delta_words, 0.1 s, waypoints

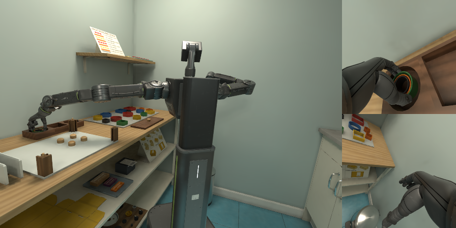R 276 179 1582, 0 100 0, -32 0 95, 81, tips 13 -10 103, 18 89 104, 3 90 105, -11 90 102, -24 88 86. L -755 366 1021, -1 100 0, 100 1 -1, 54, tips 14 -6 104, 20 -73 105, 5 -73 105, -9 -36 47, -18 -35 43. Base. Camera 406, 1 22 98, 100 -6 0

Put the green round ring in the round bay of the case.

R right 0 tipaway 0 L right 0 cw 1 close 14t500486499i499508500m500508499r500500500l500500500 B500500499
